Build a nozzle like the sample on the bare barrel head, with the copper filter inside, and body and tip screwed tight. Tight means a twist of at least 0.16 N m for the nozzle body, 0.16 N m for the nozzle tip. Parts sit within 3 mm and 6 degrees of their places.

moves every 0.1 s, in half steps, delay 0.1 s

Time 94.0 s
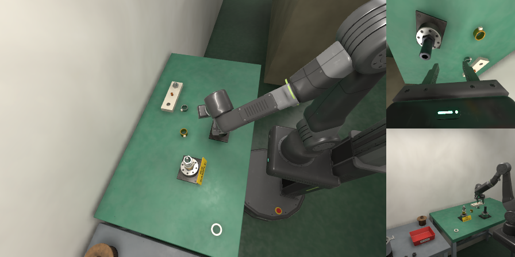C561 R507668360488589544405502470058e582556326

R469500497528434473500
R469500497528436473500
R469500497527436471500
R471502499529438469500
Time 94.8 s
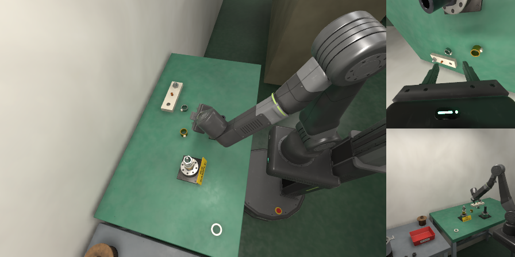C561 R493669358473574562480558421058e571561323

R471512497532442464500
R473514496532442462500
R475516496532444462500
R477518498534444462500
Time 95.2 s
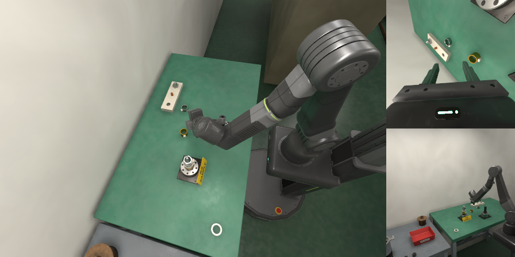C561 R486672358465567565530574440058e565564323

R479520497534446460500
R481522497534446460500
R483524497534446460500
R487526498536448459500
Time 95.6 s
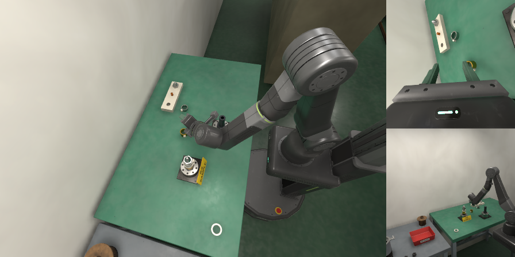C561 R482677357457562566570569480058e558567323

R487526498536448459500
R489528498535448457500
R491528497535448457500
R493530497536448459500
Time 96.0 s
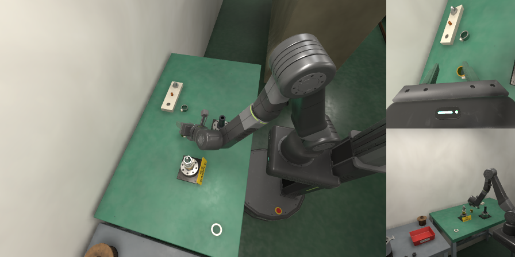C561 R479682356452559565586547522058e554570324

R496530499536448459500
R498536498532456462500
R500538498523466470500
R500534498513480484500
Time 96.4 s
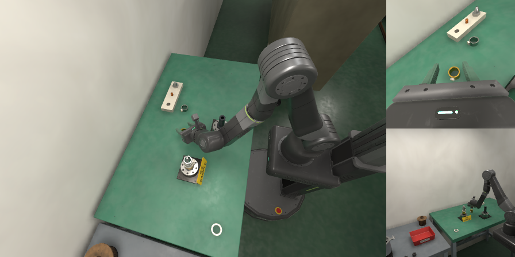C561 R478689356446558561579510561058e548574327

R502524500
R502514500
R502504502498500500500
hold
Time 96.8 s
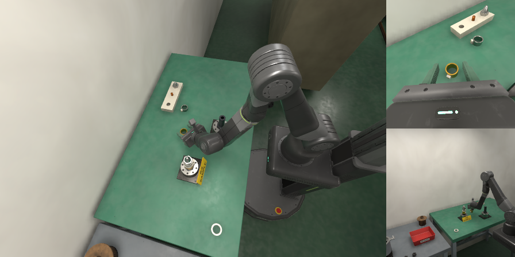C561 R477695355445558560574500568058e544577328

hold
R502498500
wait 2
R501506504
R497516507
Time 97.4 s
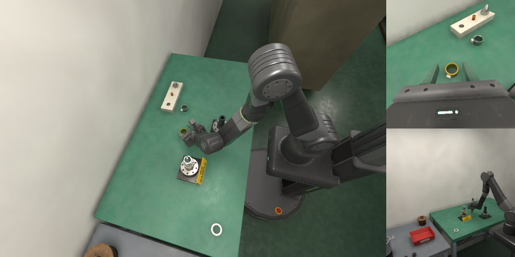C561 R477696356445559559573500568058e544578329

R496528511502500500500
R496536511
R497532507
R498520502
